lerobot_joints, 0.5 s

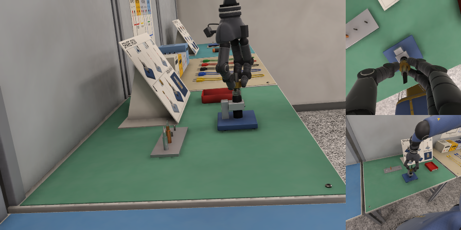R joints 142 22 -115 127 -58 37 -53, 537 -16 127, -1 0 -100, -39 -92 1, 16, tips 0 -20 175, 15 18 177, -15 19 177. Torso joints 460. Base. Camera 353 1046 337, 33 -91 -26, -95 -31 -11
{"j1.pos": 142.3, "j2.pos": 22.1, "j3.pos": -114.8, "j4.pos": 126.6, "j5.pos": -58.4, "j6.pos": 36.8, "j7.pos": -53.1, "grip.pos": 10, "thumb_x.pos": 0.0, "thumb_y.pos": -19.5, "thumb_z.pos": 175.4, "index_x.pos": 15.2, "index_y.pos": 17.6, "index_z.pos": 177.3, "middle_x.pos": -15.2, "middle_y.pos": 19.4, "middle_z.pos": 177.4, "t1.pos": 460.0, "forward.pos": 0.0, "left.pos": 0.0, "turn_left.pos": 0.0}

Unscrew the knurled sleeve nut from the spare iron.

{"j1.pos": 145.0, "j2.pos": 20.9, "j3.pos": -117.6, "j4.pos": 127.1, "j5.pos": -54.8, "j6.pos": 37.4, "j7.pos": -107.3, "grip.pos": 0, "thumb_x.pos": 0.0, "thumb_y.pos": 1.6, "thumb_z.pos": 165.8, "index_x.pos": 15.2, "index_y.pos": 1.3, "index_z.pos": 170.6, "middle_x.pos": -15.2, "middle_y.pos": 2.3, "middle_z.pos": 170.5, "t1.pos": 459.5, "forward.pos": 0.0, "left.pos": 0.0, "turn_left.pos": 0.0}
